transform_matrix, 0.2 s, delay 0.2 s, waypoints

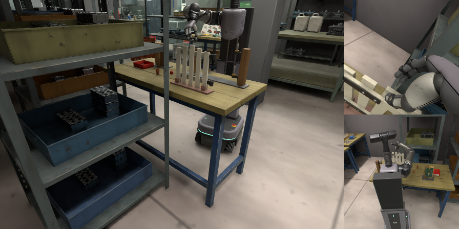R 697 -34 1101, 8 39 -92, 98 -22 -1, 29, tips 12 18 104, 20 60 105, 5 60 105, -8 34 56. Base. Camera 1881 516 1273, -77 -45 -46, -51 86 1
matrix: 0.203 0.976 0.079 0.697 0.896 -0.217 0.386 -0.034 0.394 -0.008 -0.919 1.101; gripper: 0.029; thumb: 0.012 0.018 0.104; index: 0.020 0.060 0.105; middle: 0.005 0.060 0.105; ring: -0.008 0.034 0.056
base: 0.000 0.000 0.000

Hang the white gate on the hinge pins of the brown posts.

matrix: 0.202 0.976 0.084 0.701 0.898 -0.219 0.381 -0.037 0.390 -0.001 -0.921 1.101; gripper: 0.030; thumb: 0.013 0.019 0.104; index: 0.020 0.061 0.105; middle: 0.005 0.061 0.106; ring: -0.009 0.034 0.055
